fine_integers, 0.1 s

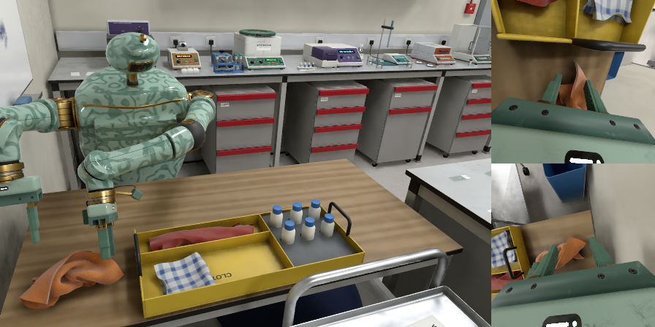R 734 -281 987, 37 1 -93, 0 -100 -1, 59. L 658 -121 856, 52 1 -85, 84 -15 51, 43. Base. Camera 1421 -69 1462, -84 32 -44, 34 94 5
73374,-28088,98730,-30725,-18,-5894,5876,65842,-12120,85567,20697,17793,5897,4322,0,0,0

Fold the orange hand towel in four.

73374,-28104,98723,-30709,-15,-5889,5876,66852,-12165,83984,20710,17746,5903,4322,-1,3,0
